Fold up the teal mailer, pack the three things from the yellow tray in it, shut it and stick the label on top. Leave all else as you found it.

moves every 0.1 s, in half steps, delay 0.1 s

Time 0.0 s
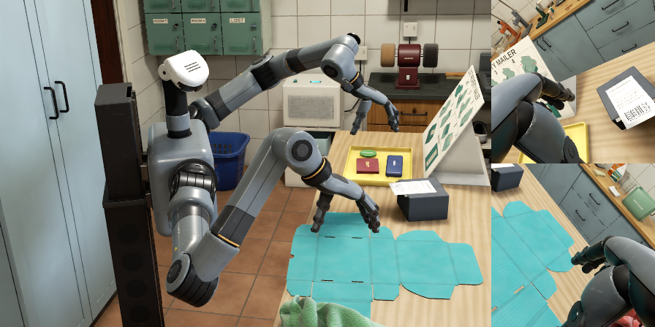C523 R542665546499600499599501514096t517487622i529606624m506607625r482607621e461683528 L581656663499600500401499486096t517513622i529394623m506393625r482393621e509629733

hold
R500496500 L500496500
R500486500e500486500 L500486500e500486500
R500472500e500472500 L500472500e500470500
R498460501e500462500 L498460501e500460500
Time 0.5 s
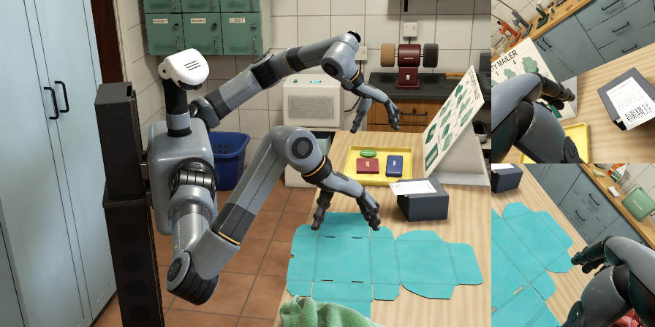C523 R542662546499600499599501514096t517487622i529606624m506607625r482607621e461682528 L581653663499600500401499486096t517513622i529394623m506393625r482393621e509628732

R498450501e502454499 L498450501e499456498
R500448500e503452498 L500448500e499456498
R500454500e502456499 L500454500e499458498
R500464500e500462500 L500462500e500462500
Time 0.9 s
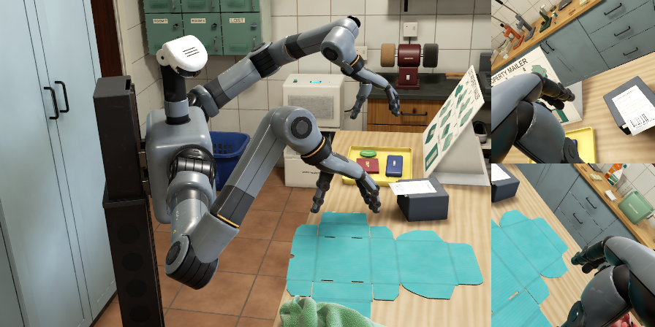C523 R542652546499600499599501514096t517487622i529606624m506607625r482607621e462672528 L581643663500600500401499486096t517513622i529394623m506393625r482393621e509619732

R500464500e500464500 L500464500e501462502
R498460501e498460501 L500462500e501460502
R498456501e500456500 L500458500e500458500
R500460500e500460500 L498458501e500460500
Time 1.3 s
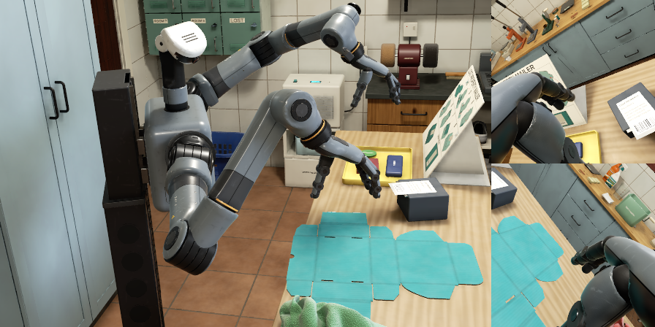C523 R542643546499600499599501514096t517487622i529606624m506607625r482607621e462663528 L581634663499600500401499486096t517513622i529394623m506393625r482393621e509610732

R500460500e500460500 L498460501e500460500
R500460500e500460500 L500460500e500460500
R500460500e500460500 L500460500e500460500
R500464500e498462501 L500462500e501460502
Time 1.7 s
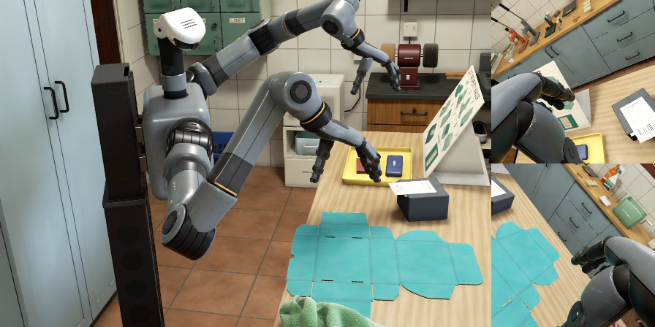C523 R542634546499600499599501514096t517487622i529606624m506607625r482607621e462654528 L581625663499600500401499486096t517513622i529394623m506393625r482393621e509601732

R498474501e494470502 L500474500e500466504
R499486503 L500488500e499478503
R500496500 Le499496503
hold
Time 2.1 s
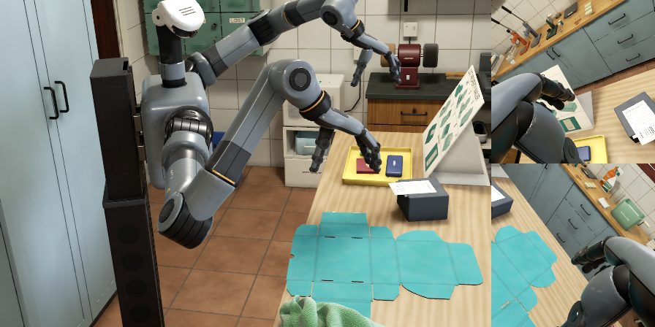C523 R542630546499600499599501514096t517487622i529606624m506607625r482607621e461648528 L581621663500600500401500486096t517513622i529394623m506393625r482393621e509594733

hold
hold
hold
B494500500
B480500500
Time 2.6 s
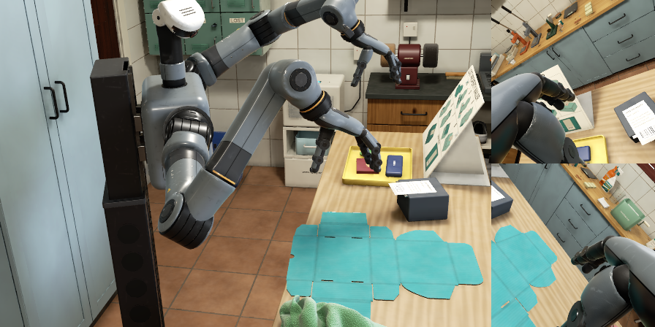C523 R542630546499600499599501514096t517487622i529606624m506607625r482607621e461648528 L581621663500600500401499486096t517513622i529394623m506393625r482393621e509594733

B465500500
B454500500
L483488499 B451500500
B456500500
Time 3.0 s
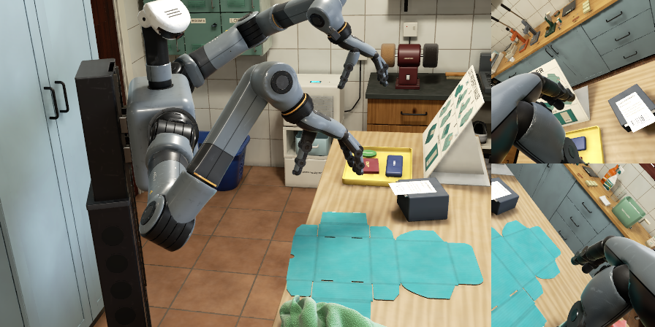C523 R530630544499600499599501514096t517487622i529606623m506607625r482607621e448648526 L569621661499600500401499486096t517513622i529394623m506393625r482393621e496594731

B469500500
B486500499
B497500492
B501500478
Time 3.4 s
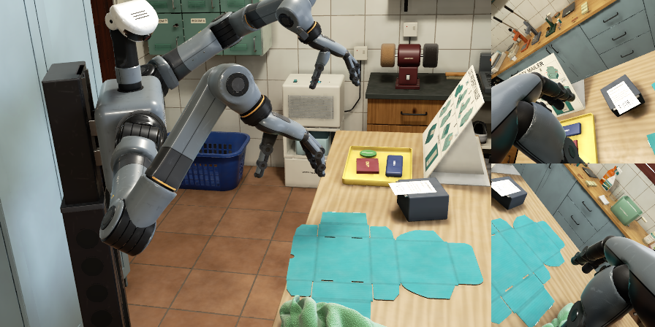C523 R513629542500600500599500514096t517487622i529606623m506607625r482607621e434648524 L553620659500600500401500486096t517513622i529394623m506393625r482393621e482594729

L502502499 B501500460
R491498494 L493496493 B500500446
B500500436
L496498495 B500500432
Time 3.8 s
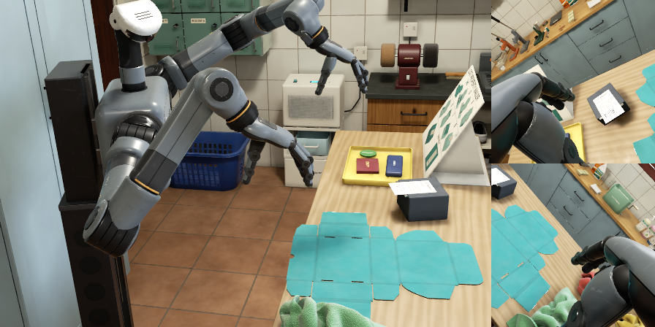C523 R504629532499600499600501504096t517487622i529606623m506607625r482607621e421648522 L555621644499600500400499497096t517513622i529394623m506393625r482393621e490594720

L503500500 B500500432
B500500437
B500500446
B500500460
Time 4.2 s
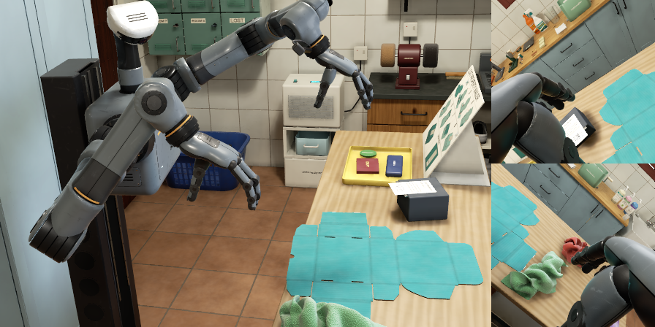C523 R478630514499600500599501484096t517487622i529606623m506607625r482607621e395648522 L551621614499600500401499517096t517513622i529394623m506393625r482393621e503594702

B500500476
L502502504 B500500492
R507498505 L504502508
hold
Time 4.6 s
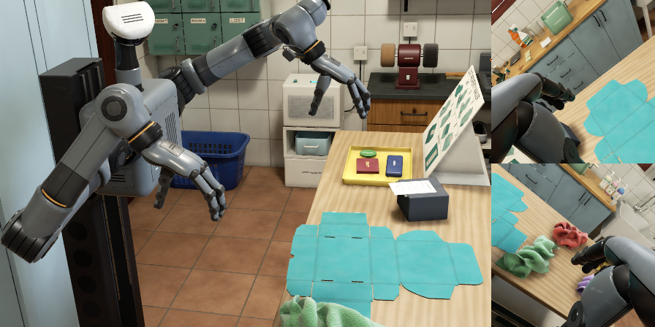C523 R466630508499600500597501475096t517487622i529606623m506607625r482607621e385648523 L547620601500600500403500525096t517513622i529394623m506393625r482393621e507594693

hold
hold
hold
hold
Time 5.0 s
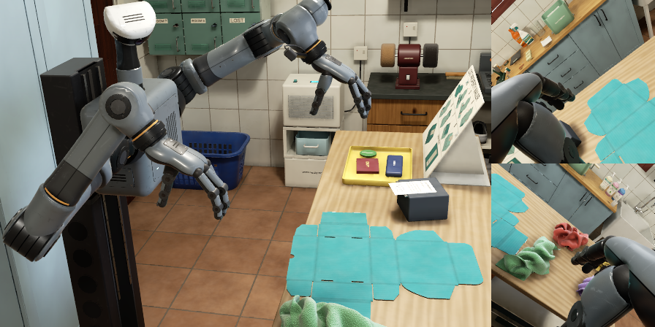C523 R467629509499600500597501476096t517487622i529606623m506607625r482607621e385648523 L548620603499600500403499525096t517513622i529394623m506393625r482393621e507594694

hold
E504500
E523501
E554501
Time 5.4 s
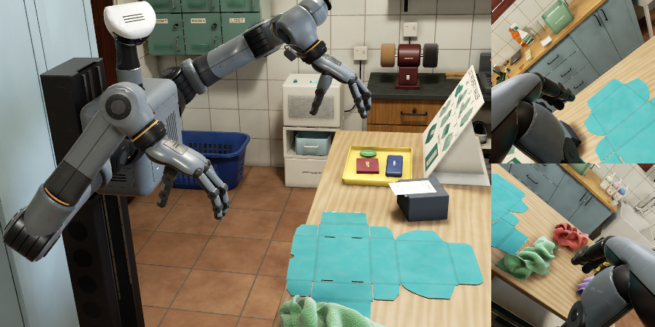C523 R467629509499600500597501476096t517487622i529606623m506607625r482607621e385648523 L548620603499600500403499525096t517513622i529394623m506393625r482393621e507594694

E588502
E613503
E622503
E612503
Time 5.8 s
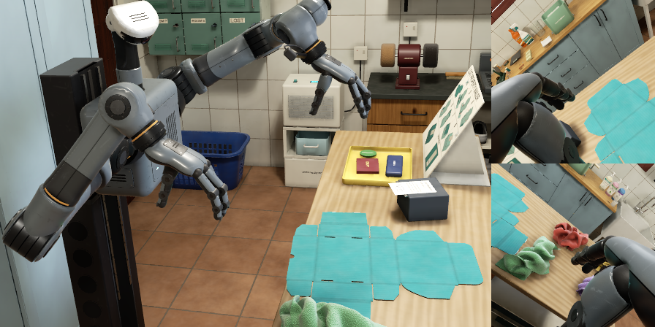C523 R467630509499600500597501476096t517487622i529606623m506607625r482607621e385648523 L548620603499600500403499525096t517513622i529394623m506393625r482393621e507594694

E586502
hold
hold
hold
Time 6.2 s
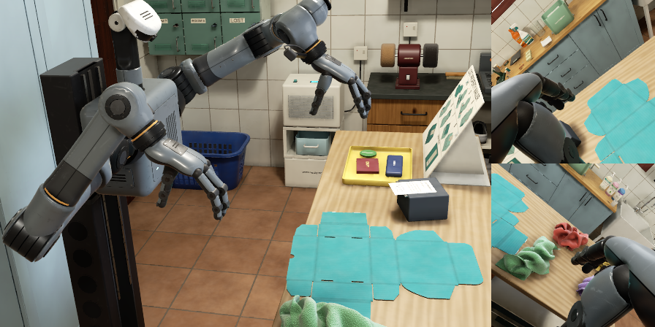C523 R467630509499600500597501476096t517487622i529606623m506607625r482607621e385648523 L548620603499600500403499525096t517513622i529394623m506393625r482393621e507594694

hold
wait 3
Lt501500500i500499500
Lt524485503i501493497m500495499r500499500
Lt552456495i502478488m500484496r499490497
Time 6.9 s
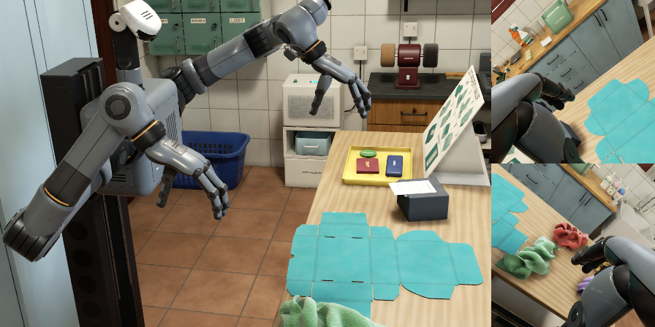C523 R467630509499600500597501476096t517487622i529606623m506607625r482607621e385648523 L548620603499600500403499525096t518512622i529394623m506393625r482393621e507594694

Lt559426476i504469479m500468489r498480491
Lt532410457i503471477m500466485r497475486
Lt493422456i502484485m500472482r497475481
Lt477452472m500487489r498483486
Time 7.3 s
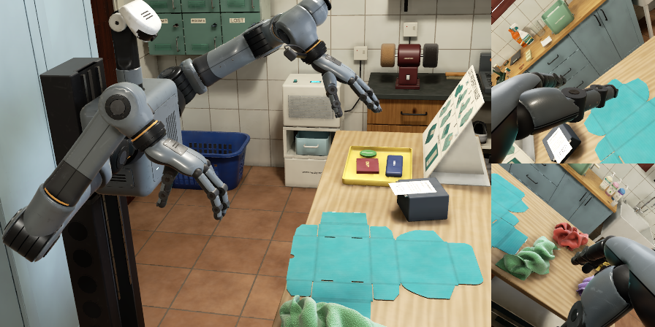C523 R467630509499600500597501476096t517487622i529606623m506607625r482607621e385648523 L548620603499600500403499525053t583431593i532365605m506358612r480371611e507594694

Li501495495m500493492
Lt490493497m500496496r499495495
hold
Rm500490501r500497501 Li500497496m500499499
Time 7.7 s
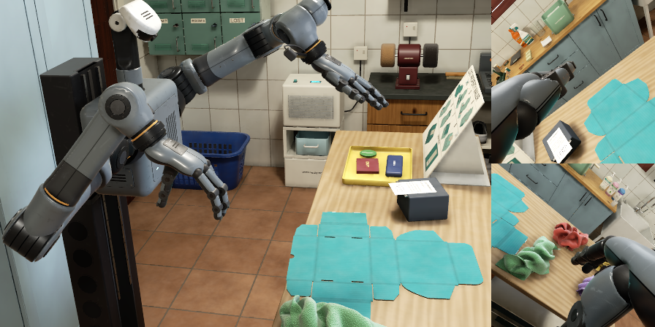C523 R467629509499600500597501476096t517487622i529606623m506607625r482607621e385648523 L548620603499600500403499525027t559398574i533360600m506347602r478357598e507594694

Rm500466493r502477499 Lt500500499i500497496
Ri500499500m500445472r505443481 Lt501500500i500498497
Rm500449457r505439456 Lt499500500i500497496
Rm500471461r503459450
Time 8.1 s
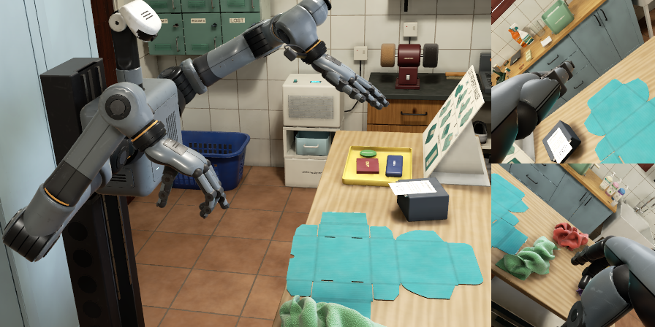C523 R467630509499600500597501476079t517487622i529605624m506561609r486565614e385648523 L548620603499600500403499525027t559397574i533359599m506347602r478356597e507594694

hold
Rm500497492
Rm500500495r500500495
Rr500501496
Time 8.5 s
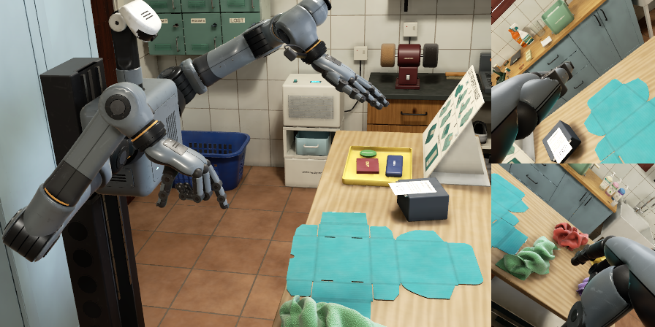C523 R467629509499600500597501476071t517487622i529605624m506543578r487539570e385648523 L548620603499600500403499525027t557397574i533359599m506347601r478356597e507594694

L495502497496500503500
Rm500500499 L490508490491500506500
L482514481484502511500
L470518473477502519500e506514509
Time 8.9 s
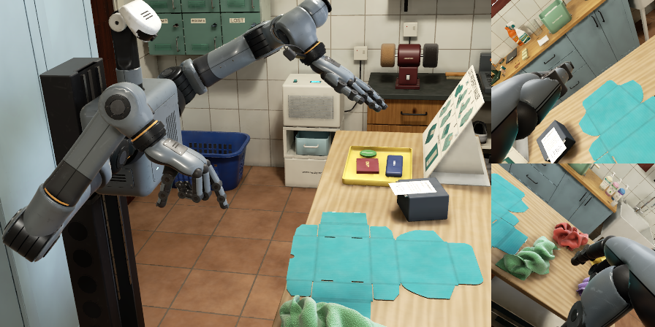C523 R467630509499600500597501476071t517487622i529605624m506544575r487540567e385648523 L546622601496600495403498525027t557397574i533359599m506347601r478356597e508595695

L460520465471500528500e507516513
L449518459464500536500e509524516
L438514455456498544500e513532522
L432502454451492553500e511538526
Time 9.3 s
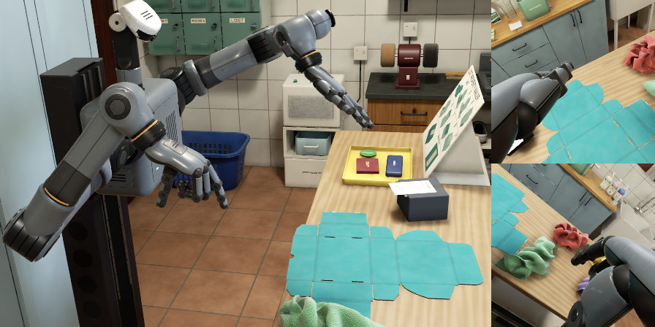C523 R467630509499600500597501476071t517487622i529605624m506544575r487540567e385648523 L535625592474592472406482528027t558397574i533359599m506347601r478356597e509599697

L430488457447488564500e511540526
L429472461445484574500e510546531
L437454470445480584500e509550535
L451440479446474596500e507556537
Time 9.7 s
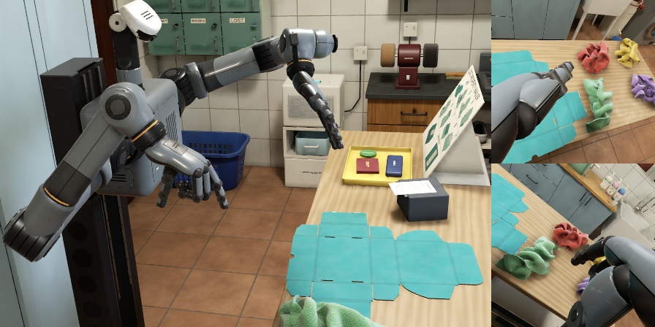C523 R467630509499600500597501476071t517487622i529605624m506544575r487540567e385648523 L519620581442552438420449532027t558397574i533359599m506347601r478356597e512607703

L472428491448470606500e504558540
L499424504452468616500e500556541
L530426516458466625500e496556544
L561440529463464634500e494562542
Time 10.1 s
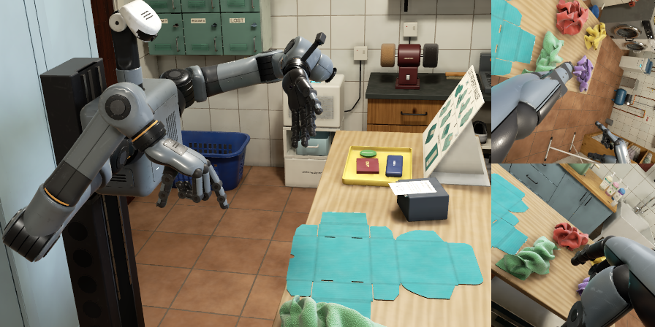C523 R467630509499600500597501476071t517487622i529605624m506544575r487540567e385648523 L515601579449475418470415544027t558397574i533359599m506347601r478356597e513619711

L585466540468464637500e490562543
L604496551471464642500e485560546
L615532557476464646500e481554547
L614570559480466643500e478554543
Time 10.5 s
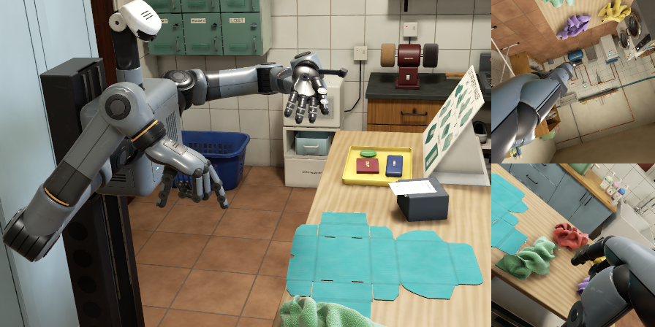C523 R467629509499600500597501476071t517487622i529605624m506544575r487540567e385648523 L537595589523440423541435564027t558397574i533359599m506347601r478356597e510630720

L600602560483468640500
L580630562489468637500
L555652560492468634500
L526660558495468627500e471538536
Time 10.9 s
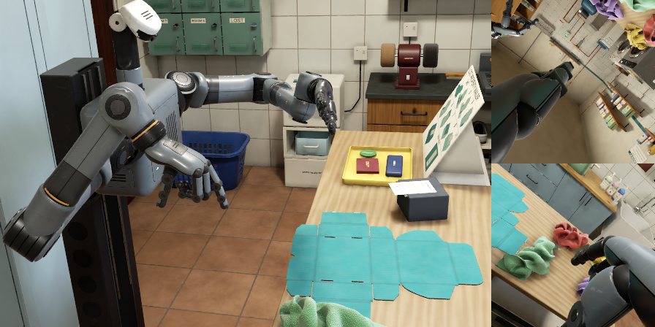C523 R467630509499600500597501476071t517487622i529605624m506544575r487540567e385648523 L559622602581493441559501581027t558397574i533359599m506347601r478356597e505641730

L499662555499470618500e470534535
L474656552503472609500e471526530
L454642548508474600500e473518530
L442626544510476590500e476516525
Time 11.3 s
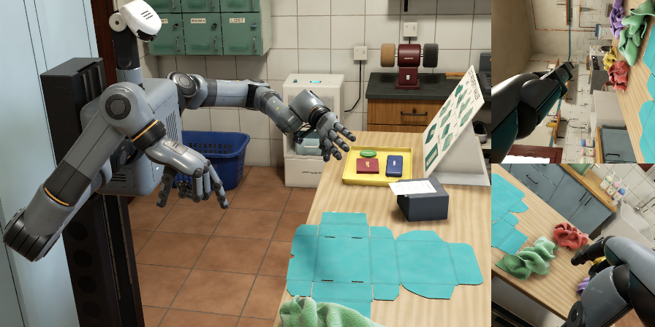C523 R467629509499600500597501476071t517487622i529605624m506544575r487540567e385648523 L557659615566563459520538590027t558397574i533359599m506347601r478356597e499648737

L437608541509478578500e478514521
L436588535509482567500e481508518
L441568530511486557500e486506513
L448554525509490545500
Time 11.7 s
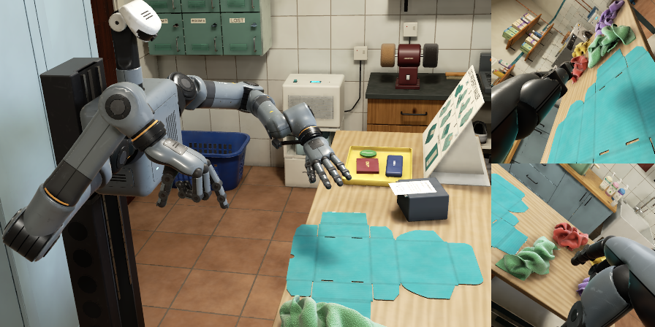C523 R467629509499600500597501476071t517487622i529605624m506544575r487540567e385648523 L541682624526592472485532593027t558397574i533359599m506347601r478356597e493651742

L459538518507492533500
L474522511506494521500
L487510505
hold
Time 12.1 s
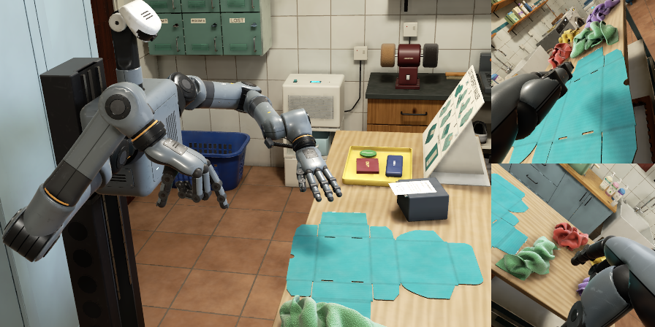C523 R467629509499600500597501476071t517487622i529605624m506544575r487540567e385648523 L533689628507597478473523594027t558397574i533359599m506347601r478356597e491652744

L500500500500500502500
Li500497496
hold
R520508506504500497500 L503516495i500498498
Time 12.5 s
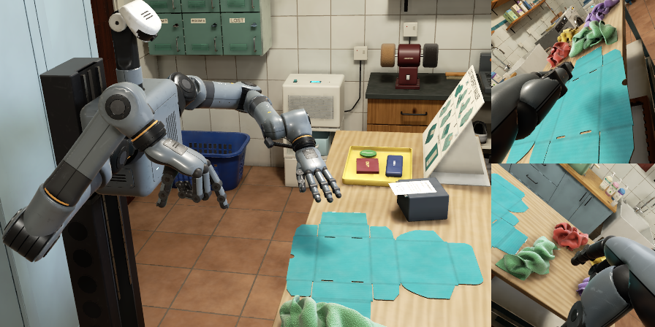C523 R467629509499600500597501476071t517487622i529605624m506544575r487540567e385648523 L532690628506598479473522594027t558397574i533359598m506347601r478356597e491652744

R556522515513500493500 L509544486i500498498
R584532520518500490500 L516566478i500498497
R594538522520498490500 L520578476i500498497
R592538522520498490500 L519580474i500498497
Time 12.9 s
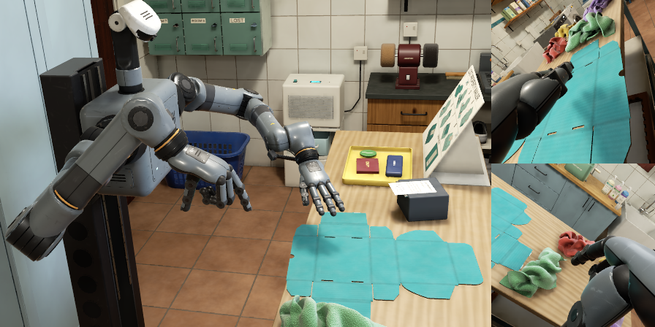C523 R480635513504599510597499476071t517487622i529605624m506544575r487540567e388647522 L535700624506598479473522594028t558397574i533357597m506347601r478356597e492657741

R588536523520500488500 L515580475500500498500i500498498
R588536523522500485500 L510562480
R590536523522500485500 L504528491i500498497
R590536523520500488500
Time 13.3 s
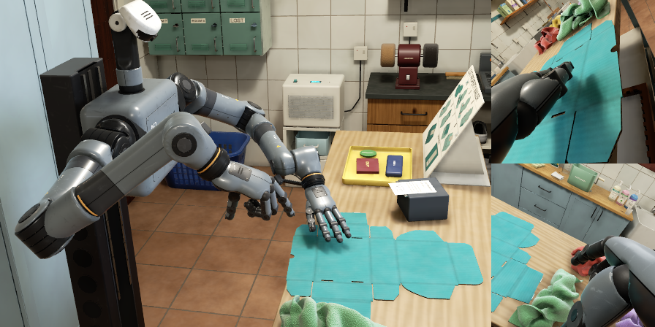C523 R500643519511596525597495477071t517487622i529605624m506544575r487540567e393645520 L538715619506597479473522594028t558397574i533356596m506347601r478356597e493666734

R588536523520500488500 L500500500i500501500
R590536523520500486500 Li500501501
R590538521520500486500 L500500500
R590538521522502487500
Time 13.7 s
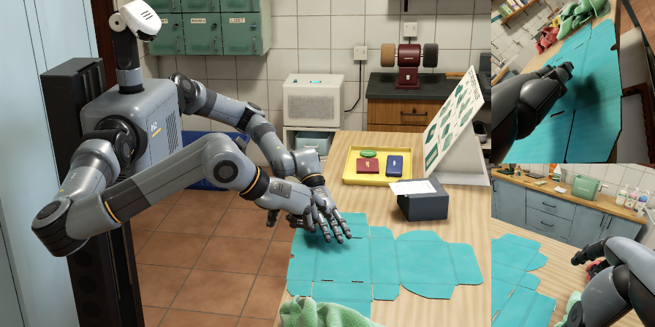C523 R520650524518590539597491476071t517487622i529605623m506544575r487540567e402643518 L538715619506597478473522594028t558397574i533357596m506347601r478356597e492666734

R592540520522502487500
R592538520520500486500
R590538523520500486500
R590540521520500488500
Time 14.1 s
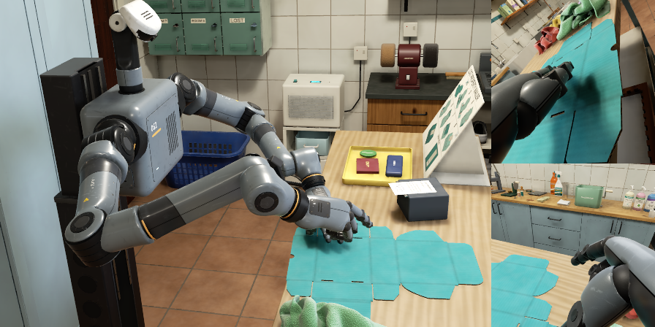C523 R540658530525581553596487475071t517487622i529605623m506544575r487540567e417650519 L538715619506597478473522594028t558397574i533357596m506347601r478356597e492666734

R590542521520500488500
R586550520522500487500
R576562515522500489500
R569572511523500491500
